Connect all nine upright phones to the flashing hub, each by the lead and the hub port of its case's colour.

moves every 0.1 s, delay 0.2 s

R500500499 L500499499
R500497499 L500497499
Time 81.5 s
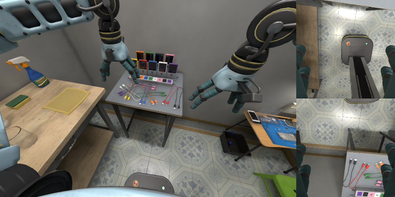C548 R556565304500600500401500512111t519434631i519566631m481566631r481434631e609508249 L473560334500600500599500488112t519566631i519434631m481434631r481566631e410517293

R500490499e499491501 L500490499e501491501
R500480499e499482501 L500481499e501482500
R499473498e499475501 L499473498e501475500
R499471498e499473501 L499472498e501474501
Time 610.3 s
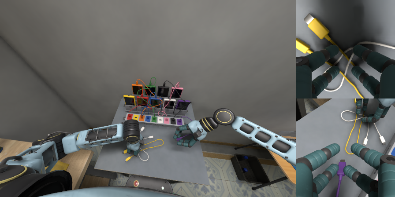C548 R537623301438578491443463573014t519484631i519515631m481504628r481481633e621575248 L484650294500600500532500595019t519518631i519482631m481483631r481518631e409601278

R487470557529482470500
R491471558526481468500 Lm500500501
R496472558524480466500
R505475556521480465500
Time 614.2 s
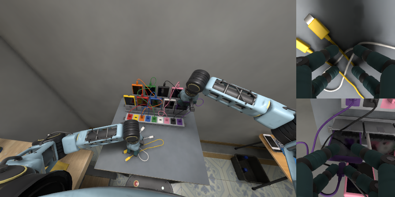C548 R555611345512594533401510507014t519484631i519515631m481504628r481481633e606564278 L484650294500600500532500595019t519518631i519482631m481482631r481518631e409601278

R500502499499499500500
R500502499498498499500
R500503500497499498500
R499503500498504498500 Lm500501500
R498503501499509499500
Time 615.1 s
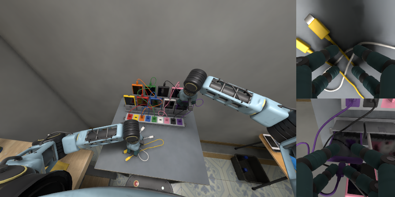C548 R554611346516594530402512515014t519484631i519515631m481502627r481480633e604565280 L484650294500600500532500595019t519518631i519482631m481483631r481518631e409601279

hold
R501504499
hold
hold
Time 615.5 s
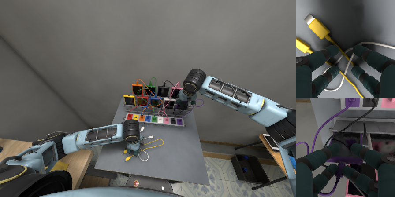C548 R554612346515594530401512512014t519484631i519515631m481502627r481480633e604565280 L484650294500600500532500595019t519518631i519482631m481483632r481518631e409601279

hold
hold
R499501499t500497500i500503500m500521506r500503498 Lm500499499
R499500499500500500500m500525506r500504497
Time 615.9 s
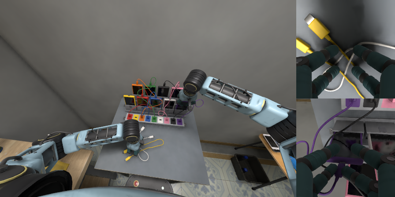C548 R555612346515594531401512512014t519484631i519515631m481501626r481479633e604565280 L484650294500600500532500595019t519518631i519482631m481483632r481518631e409601279

R499499499m500527505r500505497
R499496499m500512502
R502493499501500503500m500499500
R505490499502499506500m500494499r500499500
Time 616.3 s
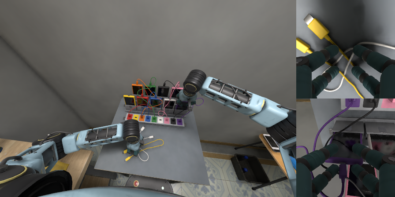C548 R554612345515594530401512512020t519482631i519518631m481523632r481482631e604565279 L484650294500600500532500595019t519518631i519482631m481482631r481518631e409601278

R507489500503499509500m500494499r500499501 Lm500501500
R508489500503499509500
R506492501502500507500
hold
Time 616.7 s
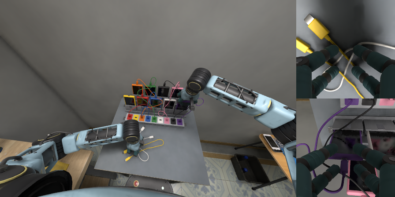C548 R556609345508594533401505511020t519482631i519518631m481519631r481482631e608564276 L484650294500600500532500595019t519518631i519482631m481482631r481518631e409601278

hold
hold
hold
Lm500501501
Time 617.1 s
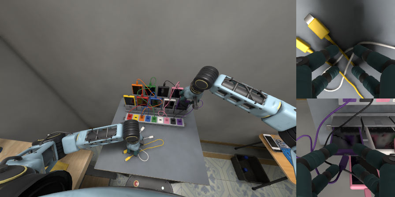C548 R557608346504594534401500511020t519482631i519518631m481519631r481482631e609564274 L484650294500600500532500595019t519518631i519482631m481482631r481518631e409601278

R500499499
R504499500
R508499501
R508499501
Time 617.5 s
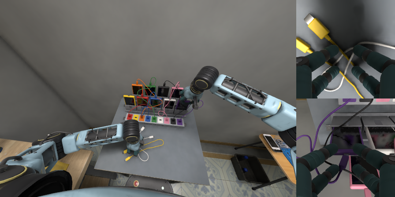C548 R557608346504594534401500511020t519482631i519518631m481519631r481482631e609564274 L484650294500600500532500595019t519518631i519482631m481483631r481518631e409601278

hold
hold
hold
Lm500500499
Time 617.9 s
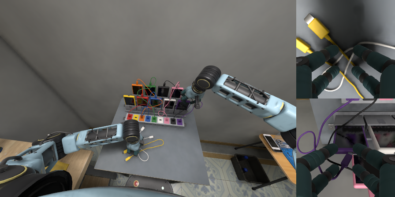C548 R559607346504594534401500511020t519482631i519518631m481519631r481482631e610564273 L484650294500600500532500595019t519518631i519482631m481483632r481518631e409601278

hold
hold
hold
hold
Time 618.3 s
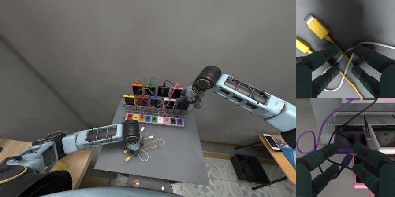C548 R559607346504594534401500511020t519482631i519518631m481519631r481482631e610564273 L484650294500600500532500595019t519518631i519482631m481483631r481518631e409601278

Rt500503500i500497500m500483496r500518494
Rm500480493r500520493
hold
Rm500482491r500517492
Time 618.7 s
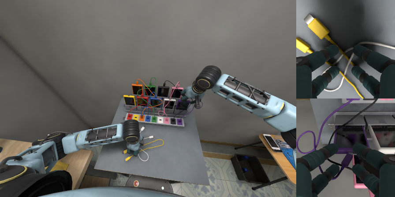C548 R559607346504594534401500511018t519483631i519517631m481512630r481488630e610564273 L484650294500600500532500595019t519518631i519482631m481482631r481518631e409601278

Rm500479488r500521488
hold
hold
hold
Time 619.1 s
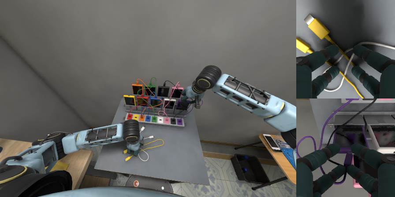C548 R559607346504594534401500511014t519484631i519515631m481509629r481492629e610564274 L484650294500600500532500595019t519518631i519482631m481483631r481518631e409601278

hold
Lm500499501
hold
hold
R500501499500501500500
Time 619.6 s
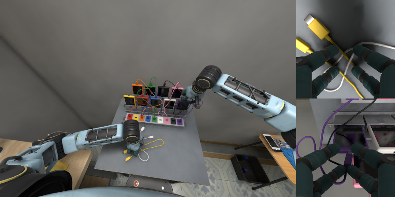C548 R559607346504594534401500511014t519484631i519515631m481509629r481493629e610564274 L484650294500600500532500595019t519518631i519482631m481482631r481518631e409601278

R498501499
R496501499
R495501499
R494502499
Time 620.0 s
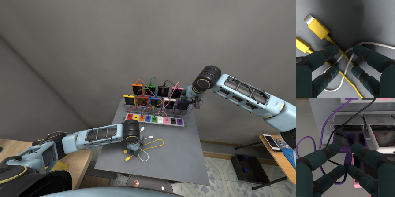C548 R558607346504594534401500512014t519484631i519515631m481509629r481493629e610564274 L484650294500600500532500595019t519518631i519482631m481482631r481518631e409601278

R495503499
R496505499
R498507499
R499508499m500479488
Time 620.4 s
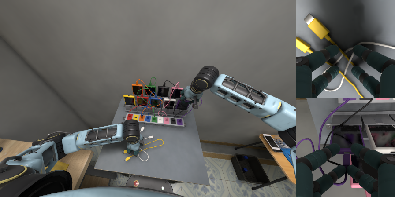C548 R557607347504594534401500512014t519484631i519515631m481509629r481493628e609564275 L484650294500600500532500595019t519518631i519482631m481482631r481518631e409601278

R500510499
R500511500
R500512500
R500511500
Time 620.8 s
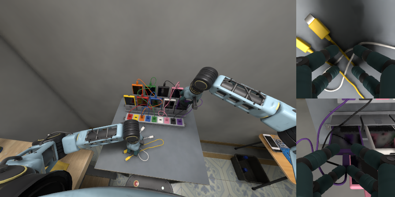C548 R557609347504594535401500512014t519484631i519515631m481509629r481493628e609565275 L484650294500600500532500595019t519518631i519482631m481483631r481518631e409601279

Lm500499500
hold
hold
hold
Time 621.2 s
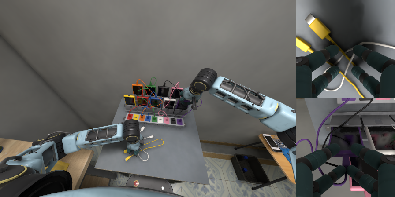C548 R557609347504593536401500512014t519484631i519515631m481508628r481493628e610565275 L484650295500600500532500595019t519518631i519482631m481483631r481518631e410601279

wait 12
Lm500498500
hold
hold
hold
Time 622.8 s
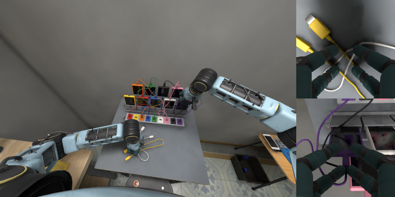C548 R557609347504593536401500512014t519484631i519515631m481508628r481493628e610565275 L484650294500600500532500595019t519518631i519482631m481482631r481518631e410601279

hold
hold
hold
Lm500500501
hold
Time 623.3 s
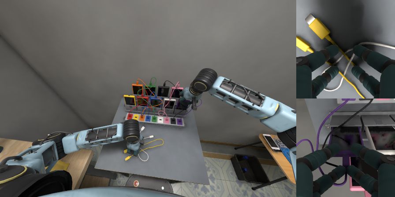C548 R557609347504593536401500512014t519484631i519515631m481508628r481493628e610565275 L484650294500600500532500595019t519518631i519482631m481482631r481518631e410601279

hold
hold
R499505500499500500500t500497500i500503500m500496499r500503499 L501487502501502499500i500501500m500502499r500499500
R498500499m500513504r500486504 L502475504503506498500i500499500m500500499r500501500
Rm500514504r500484505 L505470511509516495500
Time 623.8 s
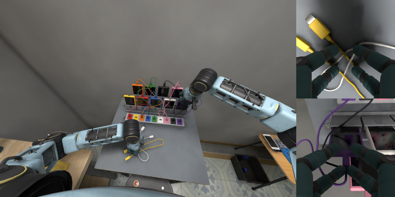C548 R557609347504593536401500512014t519484631i519515631m481508628r481493628e610565275 L484650294500600500532500595019t519518631i519482631m481482632r481518631e409601280

R499499499m500516504r500483505 L507473517515526492500i500499500m500499500r500501500
R499498498500500500500m500507502r500492502 L507481520521534491500
R499496495m500499500r500501500 L506487521524537492500
R497493484m500496499r500504499 L504492521526537493500
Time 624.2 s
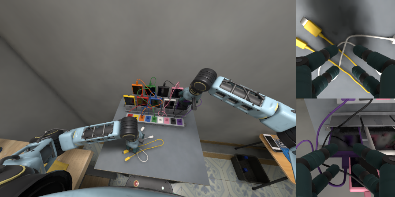C548 R556609346504594535401500512020t519482631i519518631m481522632r481478632e609565274 L485641298507599511550487586020t519518631i519482631m481482631r481518631e405596281

R497489473500499501500r500504499 L504495521527536495500
R497487468502493511500 L503498521529535497500
R501488469503486522500 L502499520531534499500
R513496471505480531500 L501501519533533502500
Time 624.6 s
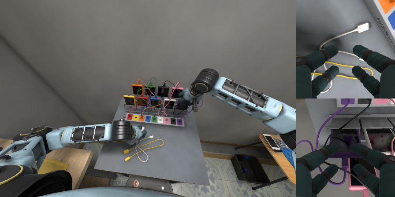C548 R556607341503593536401499511020t519482631i519518631m481519631r481480631e613564270 L488638306524591532578462550020t519518631i519482631m481482631r481518631e398589279

R526505471506477536500r500501500 L501501517534531503500
R540513468508477538500 L500502515535530505500
R551517466510478539500 L500503514536528507500e488490491
R558519463512480538500 L499505513538526508500
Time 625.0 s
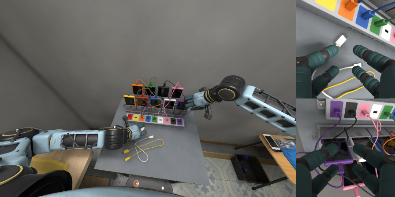C548 R559607331464586536407466488020t519482631i519518631m481519631r481481631e625563246 L489638313539576552589454502020t519518631i519482631m481482631r481518631e391585275

R560519464513483537500 L499506511537523509500
R550514471512487531500 L499506507531517508500
R536508478510490524500 L500505504524512507500
R524506483508492518500 L501505502519508505500
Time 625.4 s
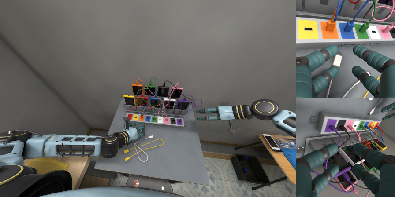C548 R576613319424558530435433463020t519482631i519518631m481519631r481482631e628558230 L489639319550555567587471459020t519518631i519482631m481482631r481518631e389584273

R518505484506493515500 L500504502516507505500
R516506485505493515500e497518504 L500504502515506504500
R514508488505493514500e496526507 L501509502514506504500
R512511494504494513500e493536509 L502515503513505504500
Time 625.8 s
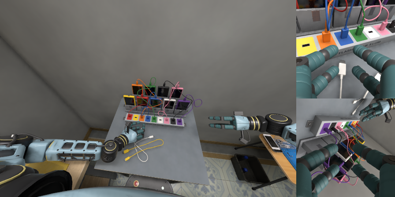C548 R584615313411536526455425451020t519481631i519518631m481519631r481482631e628561230 L489640320554542573583488445020t519518631i519482631m481482631r481518631e390586271

R508510498503496510500 L502515502509504503500
R504506500 L501510501
R501502500501499502500
L499501499501500500500
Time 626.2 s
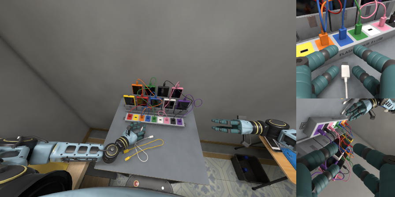C548 R588617311405522522469422446020t519481631i519518631m481519631r481482631e626570232 L490644321557534575580499440020t519518631i519482631m481482631r481518631e392589271

hold
hold
R499500499
hold
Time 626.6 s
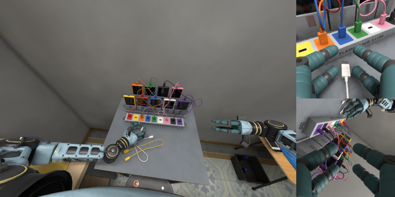C548 R589618311405521521470422445020t519481631i519518631m481519631r481482631e626571233 L490645321557534575580500440020t519518631i519482631m481482631r481518631e392590271

hold
R498499499
L498499500
hold
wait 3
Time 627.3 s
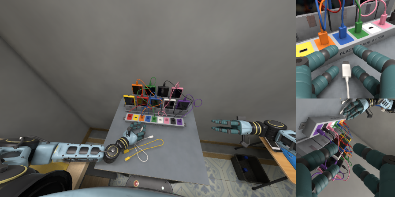C548 R588618311405521521470422445020t519481631i519518631m481519631r481482631e626571233 L490645321557534575580500440020t519518631i519482631m481482631r481518631e392590271

L501501500500497500500
L503502500500494500500
L504504501500494500500
L503505500500496500500
L501506500
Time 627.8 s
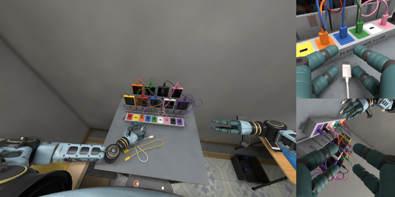C548 R588618311405521521470422445020t519481631i519518631m481519631r481482631e626571233 L490645321554534577582500443020t519518631i519482631m481482631r481518631e394592271

L500506500
L499505500
L499504499
L499504499
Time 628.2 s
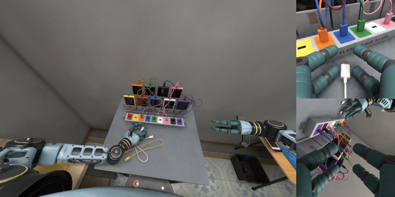C548 R588618311405521521470422445020t519481631i519518631m481519631r481482631e626571233 L491647322552534578583500445020t519518631i519482631m481482631r481518631e395593271

L499503499
L499503499
hold
hold
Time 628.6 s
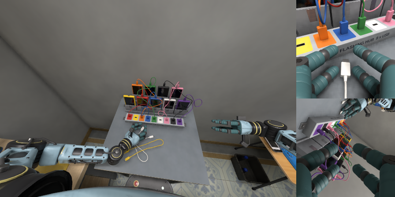C548 R588618311405521521470422445020t519481631i519518631m481519631r481482631e626571233 L491648322552534578583500445020t519518631i519482631m481482631r481518631e395594271

L499500499
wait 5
Lt500497501i500503500m500515498r500485498
Lm500516498
Lm500513498r500487498
Lm499510497r499490497
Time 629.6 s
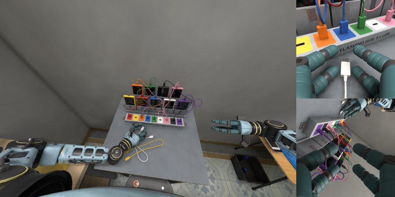C548 R588618311405521521470422445020t519481631i519518631m481519631r481482631e625571233 L491648322552534578583500445018t519517631i519483631m481486631r481514631e395594271

Lm498510497r499489497
Lm498510497r498489497
Lm498510497r498490497
Lm498511496r498490496
Lm498511496r498490496
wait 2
Rt500498501i500502501m500502501r500498501
Rt500486503i500514503m500513503r500486503
Rt500469504i500531504m500530504r500469504
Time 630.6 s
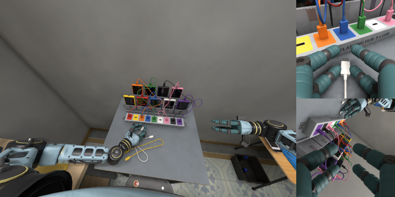C548 R588618311405521521470422445021t519481631i519518631m481519631r481482631e626571233 L491648322552534578583500445014t519515632i519485631m481486633r481514632e395594271

Rt500460500i500542500m500541500r500458500
Rt500465497i500537497m500537497r500463497
hold
hold
